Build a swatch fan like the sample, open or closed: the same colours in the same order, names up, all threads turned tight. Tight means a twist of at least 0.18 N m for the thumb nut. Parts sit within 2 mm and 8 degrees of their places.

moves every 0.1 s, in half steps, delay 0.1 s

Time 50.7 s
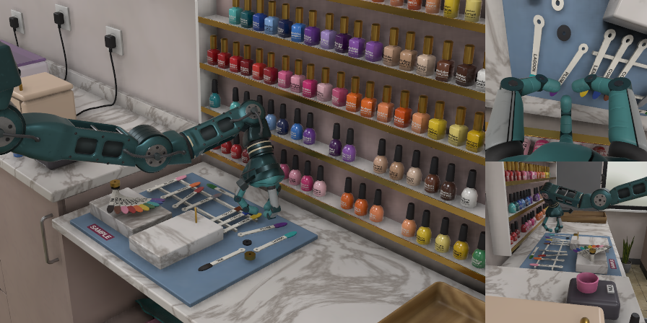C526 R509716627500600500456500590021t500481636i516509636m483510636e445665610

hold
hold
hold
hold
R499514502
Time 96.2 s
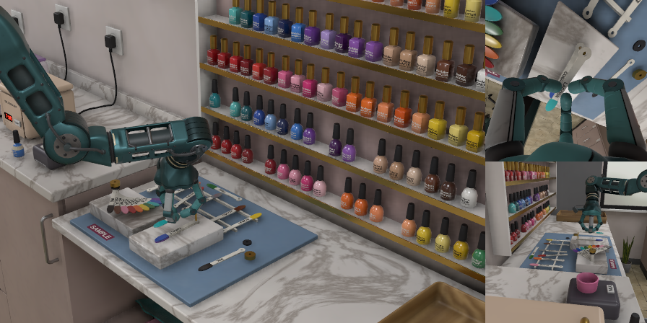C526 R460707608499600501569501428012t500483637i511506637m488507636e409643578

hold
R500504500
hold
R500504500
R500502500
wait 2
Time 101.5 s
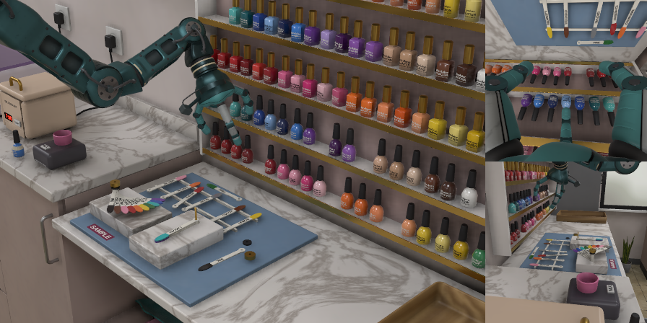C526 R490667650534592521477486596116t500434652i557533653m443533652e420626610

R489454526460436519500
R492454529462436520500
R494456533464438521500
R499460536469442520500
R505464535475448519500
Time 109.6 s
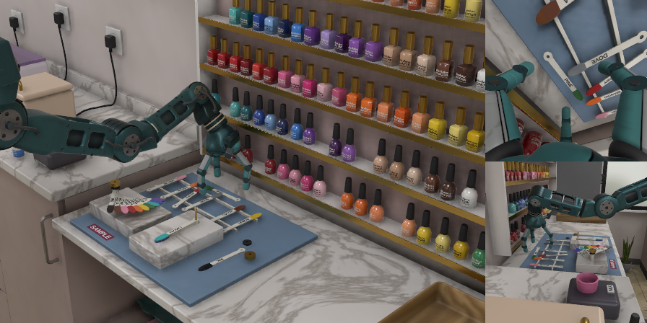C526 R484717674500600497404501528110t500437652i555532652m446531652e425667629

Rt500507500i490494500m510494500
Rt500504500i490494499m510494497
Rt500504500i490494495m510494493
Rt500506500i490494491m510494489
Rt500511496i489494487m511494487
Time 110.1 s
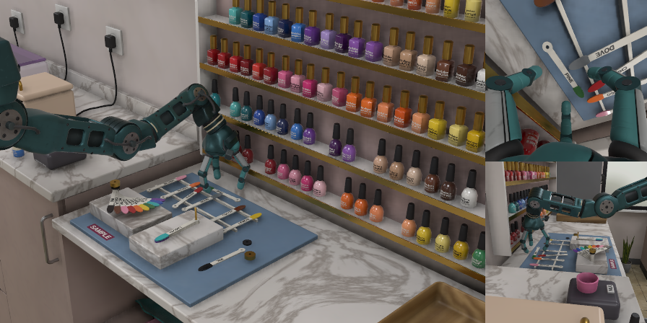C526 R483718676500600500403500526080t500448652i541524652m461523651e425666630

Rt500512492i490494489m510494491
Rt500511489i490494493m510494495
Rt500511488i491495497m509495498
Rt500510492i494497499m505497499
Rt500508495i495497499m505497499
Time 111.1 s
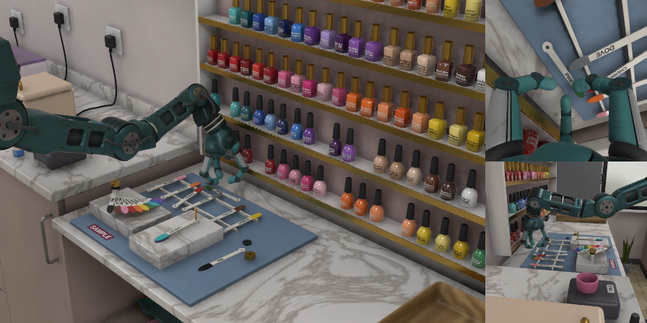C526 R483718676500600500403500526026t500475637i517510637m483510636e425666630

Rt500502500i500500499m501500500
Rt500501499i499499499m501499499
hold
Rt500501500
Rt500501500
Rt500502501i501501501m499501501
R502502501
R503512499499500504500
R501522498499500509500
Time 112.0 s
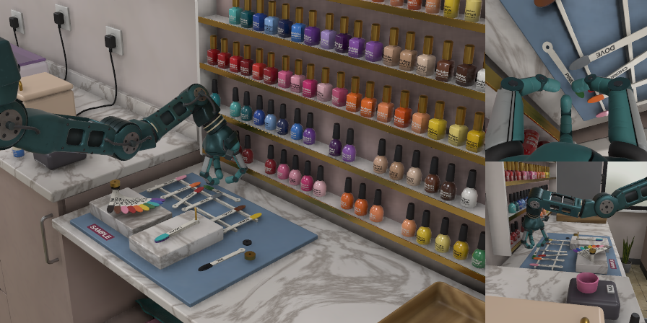C526 R483719676500600499403500526021t500481637i516509636m484509636e425666630

R499528497
R499526497499500504500
R499524497
R500518500
R500512500
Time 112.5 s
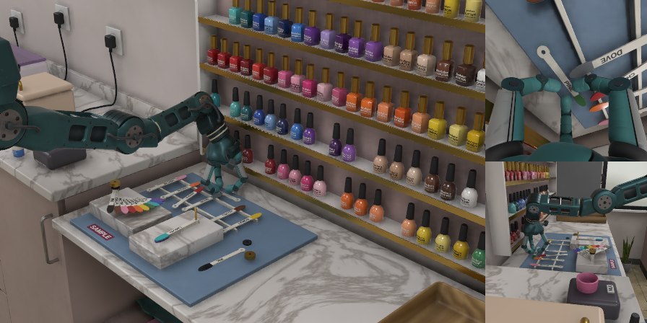C526 R483725676495600499404495526021t500481637i516510637m484509636e427662630

R502506501
R502504501
hold
hold
Rt500503500i497498500m502499500
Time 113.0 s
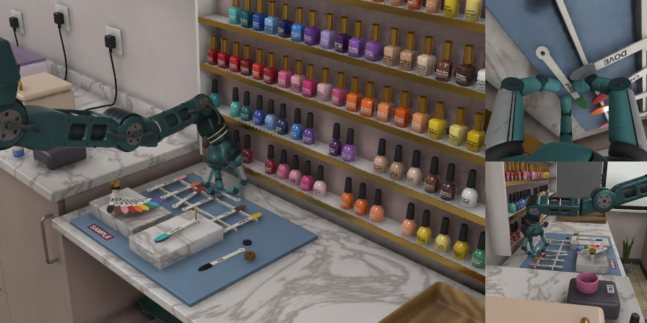C526 R483726676495600499404495526021t500481637i517510637m484509636e427661631

Rt500505500i495497500m504498500
Rt500505500
Rt500505500i495497500m504497500
Rt500500499i499500499m504497500
Rt500499499m505497500
Rm505497499
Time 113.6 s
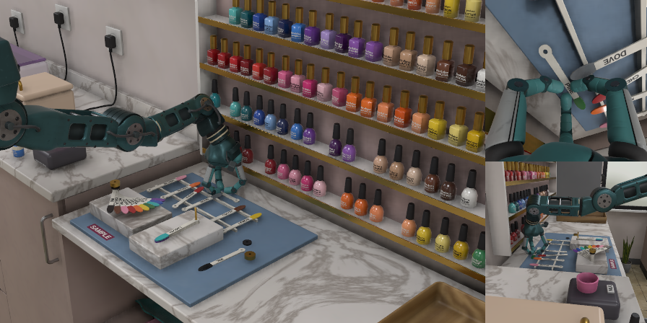C526 R483726676495600499404495526013t500487637i514508638m488507637e427661631

Rt500501499i497498498m502499498
hold
hold
hold
hold
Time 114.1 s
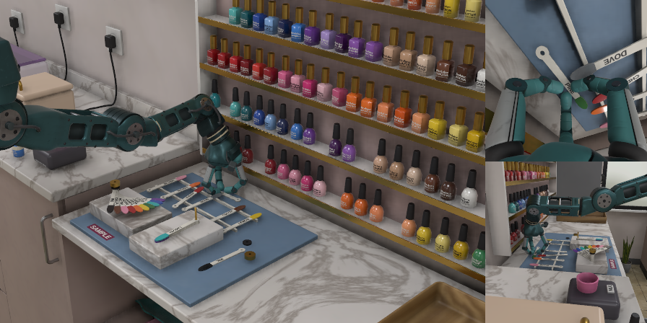C526 R483726676495600499404495526012t500486636i515509637m489506637e427661631

R500498500
R500488500e497494498
R500474500e498478499
R500458500e498464499
R498446499e498462499
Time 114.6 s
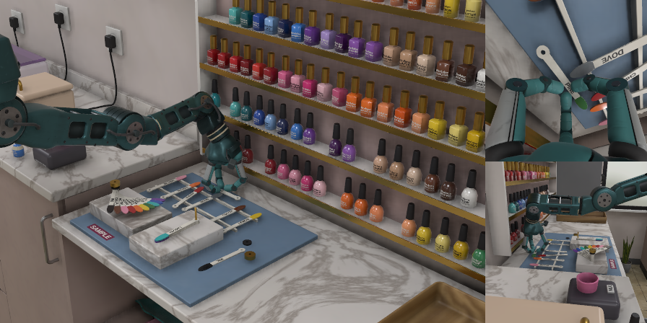C526 R483725676495600499404495526012t500486636i515509638m489506636e427659631

R500448500e498460499
R500456500e500460500
R500460500e500460500
R500460500e500460500
R500460500e500460500
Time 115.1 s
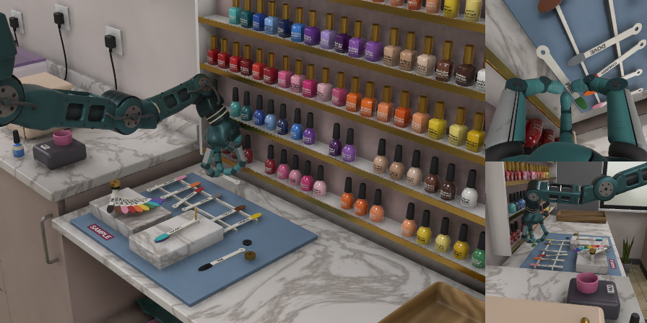C526 R483713676495600499404495526012t500487636i515509638m489506636e427649630

R500462500e500460500
R502454504e500456500
R505442506e501448503
R503450502e502444504
R503456502e504444505
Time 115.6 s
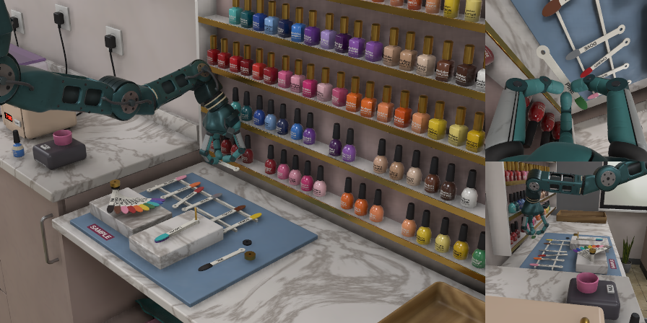C526 R483702676496600500404496526012t500487636i515509638m489506636e426640630

R500466500e503452502
R498476499e502458501
hold
hold
hold
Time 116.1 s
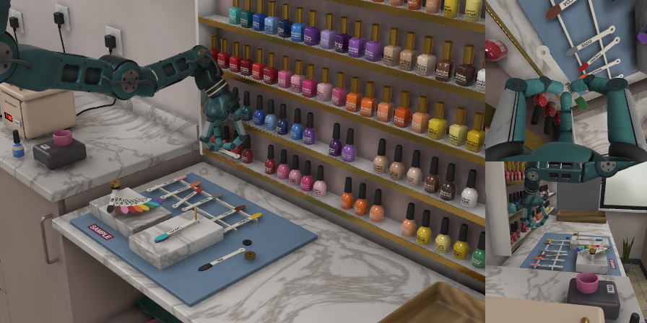C526 R483694676495600499404495526012t500487636i515509638m489506636e427629631

hold
hold
R499500494501508498500
R496504488503518495500
R494510481505532493500
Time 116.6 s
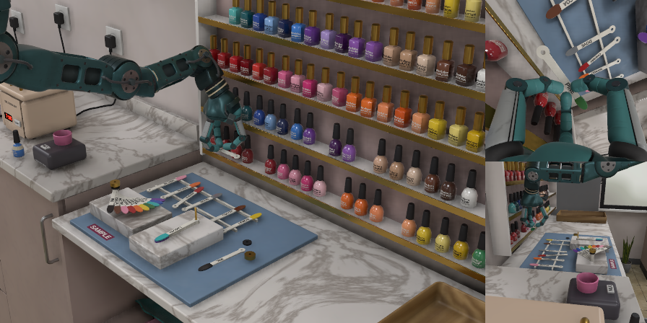C526 R483694676495600499404496528012t500487636i515509638m489506636e427630630

R491512474508544491500
R490512469512556489500
R491516464517564490500
R498516464522570489500
R502518465525572488500
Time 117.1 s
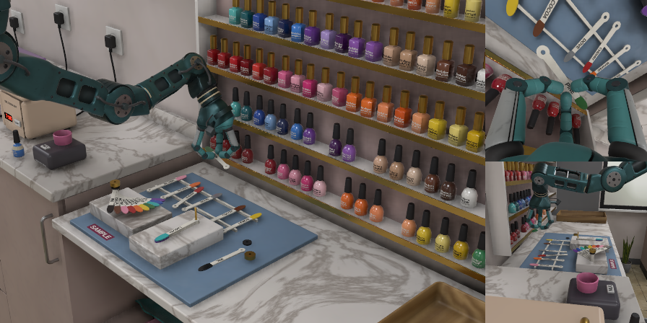C526 R481697669505599509423498564012t500487636i515509638m489506636e423643625

R504518469531572487500
R508516471534570487500
R508514471537568489500
R508512474542566492500
R508510474544564496500
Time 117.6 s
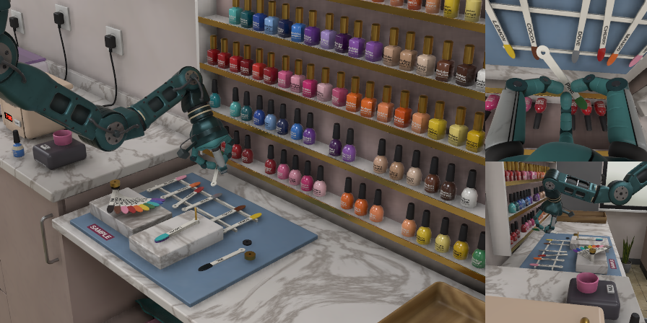C526 R483701662527593526473481594012t500487636i515509638m489506636e419655616

R507510476546562497500
R506508477547562503500
R505508479546562507500
R508504479545562512500
R505506479545564516500
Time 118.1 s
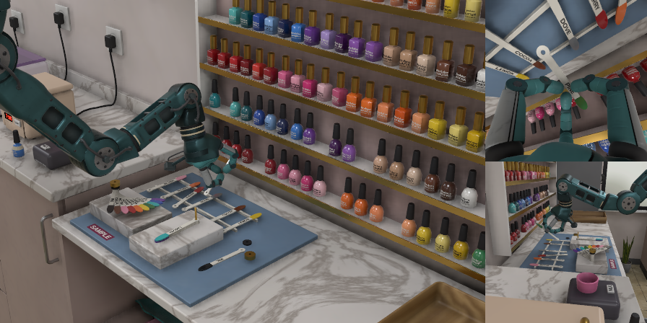C526 R485703656546579540524445580012t500487636i515509638m489506636e415664605

R505504482543564522500
R504504483541562526500
R503502485537560531500
R502502487534560536500
R502498487529562539500
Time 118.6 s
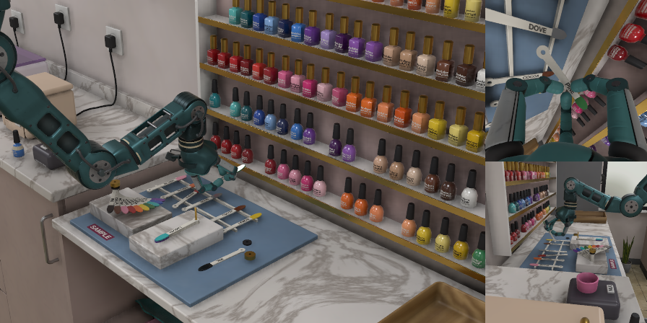C526 R487704652554574540569434530012t500487636i515509638m489506636e416668597

R499498484528562541500
R494494481524562543500
R487490476519562543500
R482484470515564542500
R473484465512566542500
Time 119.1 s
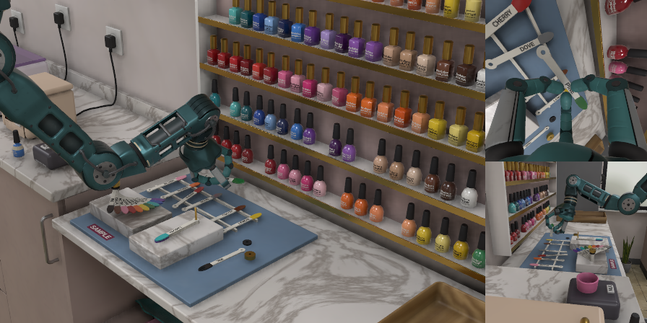C526 R485703647545584530589462473012t500487636i515509638m489506636e420666594

R464482458509568540500
R454482454507570539500
R446482448504570537500
R443484446500572534500
R442490443498574530500
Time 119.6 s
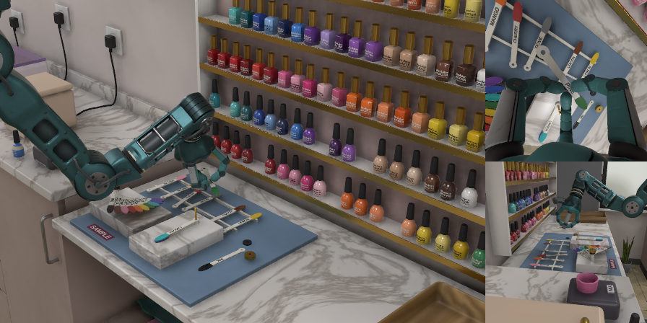C526 R475699636527595515564494423012t500487636i515509638m489506636e416670588

R443498441496574527500
R449508440495574525500
R457514443494572523500
R469522450495566518500
R478526458495556514500
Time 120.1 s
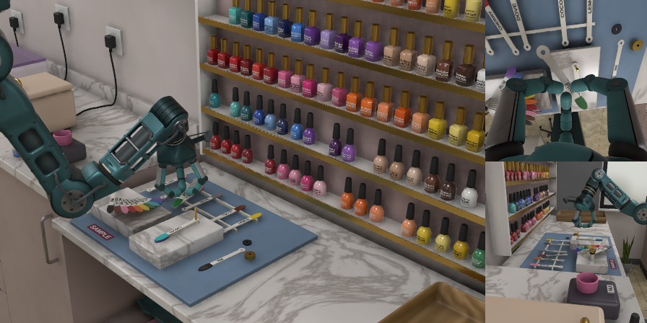C526 R462699622510599502511501401012t500487636i515509638m489506636e405677581

R488524468496542509500
R493520478495530507500
R498510489496516502500
hold
R500500500
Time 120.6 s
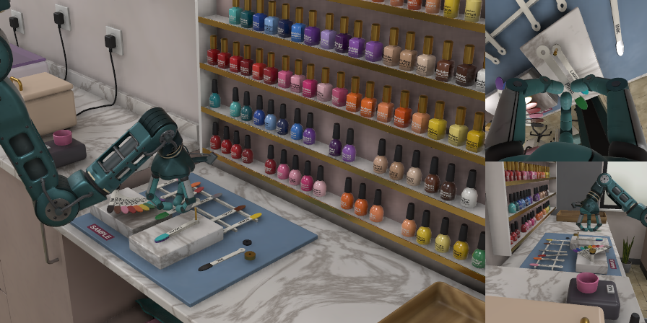C526 R458704613500600496471496404012t500487636i515509638m489506636e399679578

R500500500500500500500
hold
hold
R497502493
R497506486
R497508483
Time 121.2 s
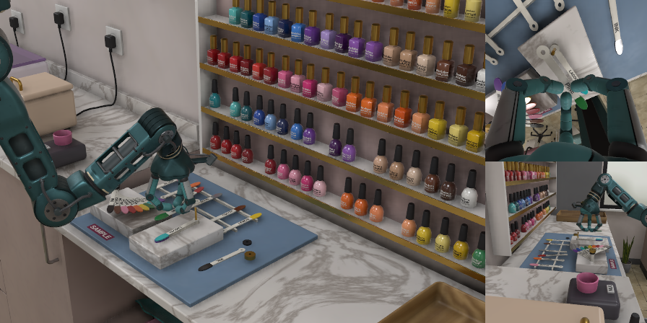C526 R457705612500600496470496405012t500487636i515509638m489506636e399679578

R499508487
R500506493
R499506497
hold
hold
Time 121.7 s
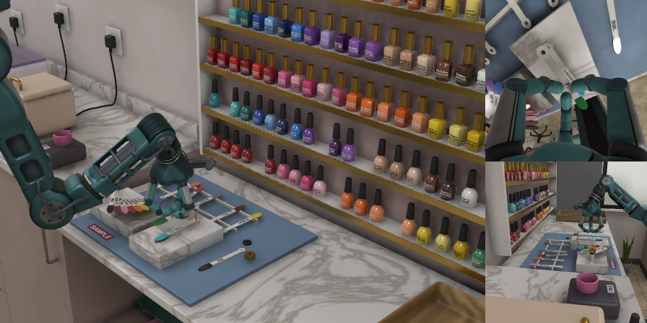C526 R457706610500600496470496405012t500487636i515509638m489506636e397680577

hold
hold
hold
hold
R497500501
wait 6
R501500498
hold
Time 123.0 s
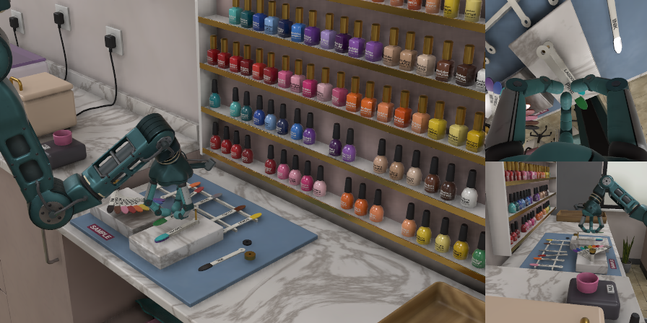C526 R457706610500600496470496405012t500487636i515509638m489506636e396680577

hold
hold
R502502501
hold
R500504500
R500504500
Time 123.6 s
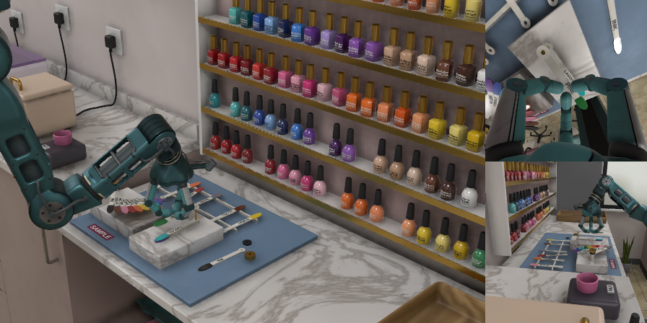C526 R457707610500600496470496405012t500487636i515509638m489506636e397680577

hold
R500502500
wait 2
R500508500
R500516500
R500522500
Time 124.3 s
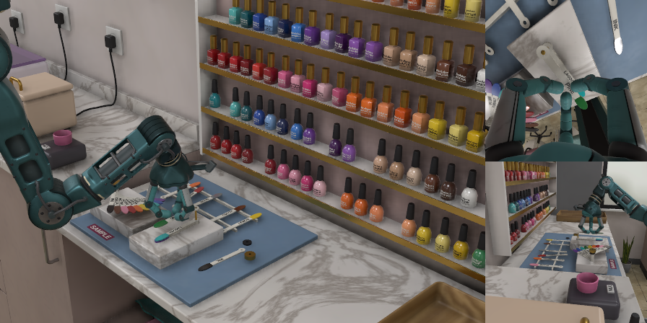C526 R457708610500600496470496405012t500487636i515509638m489506636e396680576

R500520500
R499520502
R499518502
R500516500
R500512500
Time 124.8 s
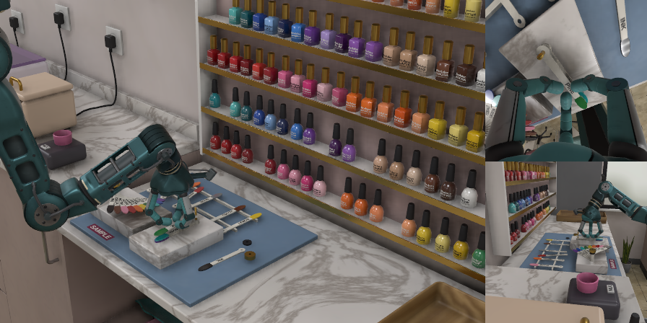C526 R457713610500600496470496405012t500487636i515509638m489506636e394680576

Rt500499500i498499498m499500499
Rt500496501i500500499m496502500
Rt500495501i501501499m494503501
Rm495503501
Ri502501500
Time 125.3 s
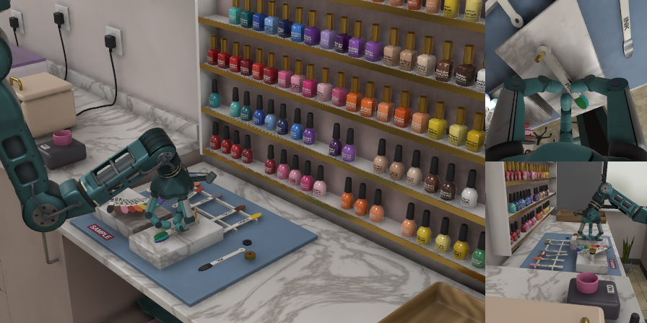C526 R457715610500600496470496405016t500483636i515508637m487508636e393680575

Rt500499500
hold
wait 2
R500486500
R500472500500498500500
R504458505502484494500
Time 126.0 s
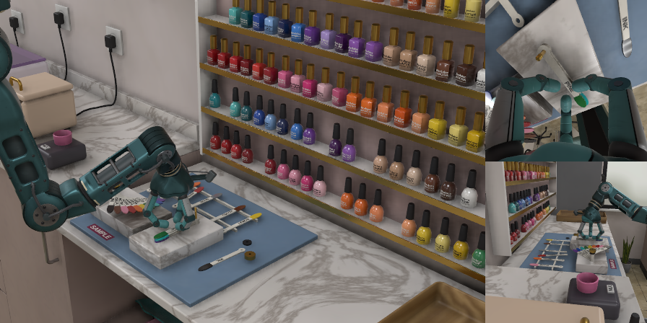C526 R457713610500600496470496405021t500481637i517510637m483510637e394680576

R509456508501468488500
R515458513501452481500
R522464518500442476500
R531470522501436471500
R539476525497432469500
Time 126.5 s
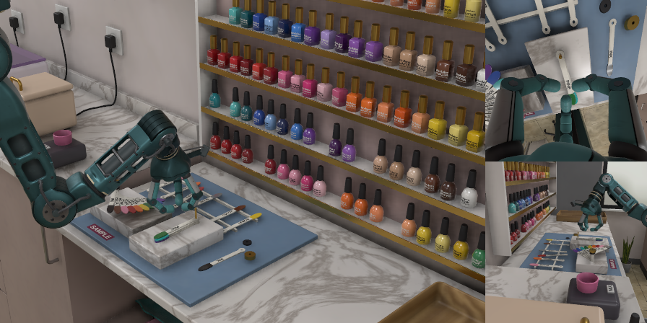C526 R461703613516599499506498400021t500481637i517510637m483510637e398679577

R547486527494432467500
R553492529492434465500
R557500530491434464500
R560504532487434462500
R562510533485436463500
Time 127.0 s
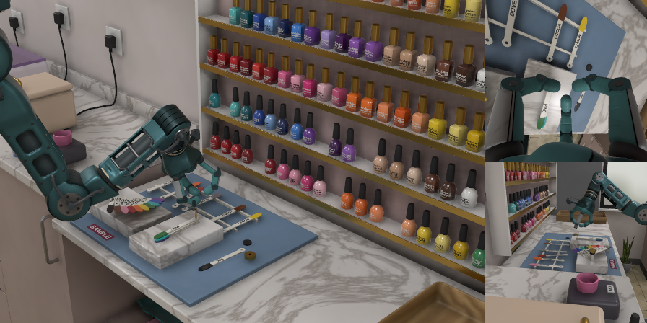C526 R474700621542590511558482421021t500481637i517510637m483510637e405677580

R562512533481436465500
R558514533477436467500
R550516533474436467500
R544516531470436470500
R539514527467436470500
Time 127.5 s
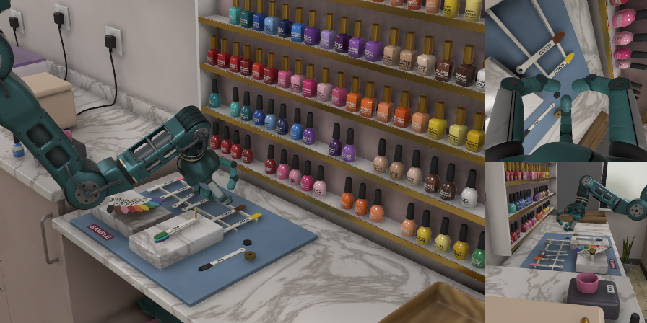C526 R490704629558578523581450468021t500481637i517510637m483510637e413673585

R533512523464438475500
R526514518463438479500
R521512515460438484500
R516512511459438486500
R510510507458440490500
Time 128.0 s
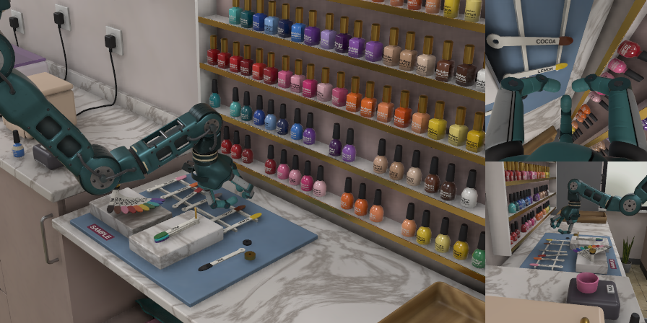C526 R497707634558576530572435525021t500481637i517510637m483510637e419668592

R503510502456440494500
R500508500455438498500
R497510498456438501500
R495510494456438504500
R493510495458438508500
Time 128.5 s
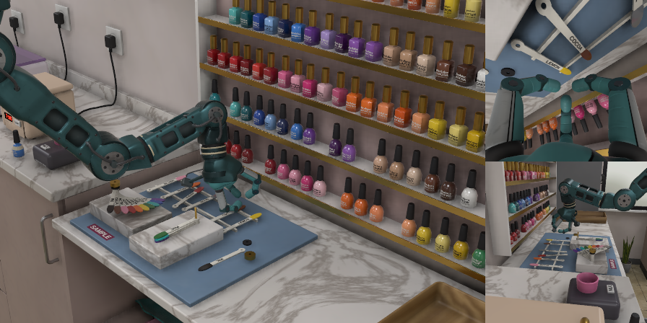C526 R497710634543586527536456583021t500481637i517510637m483510637e423663598

R492510494462436510500
R492510494463434511500
R493510495466434513500
R497510498469432513500
R499510497473432515500
